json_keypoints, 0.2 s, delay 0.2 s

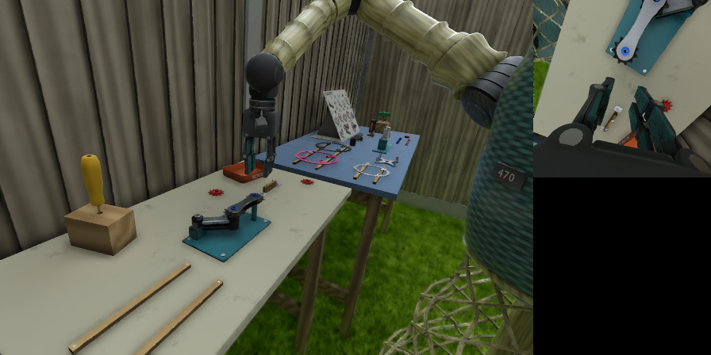R 613 -256 127, 0 -1 -100, 96 -29 0, 36. Camera 609 415 369, -2 -93 -38, -100 0 6
{"arm": {"points": [613.3, -254.9, 247.1, 586.3, -247.4, 127.0, 640.2, -263.9, 127.1]}}

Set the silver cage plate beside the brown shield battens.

{"arm": {"points": [634.5, -175.6, 250.6, 609.6, -162.8, 130.6, 659.7, -188.6, 130.7]}}
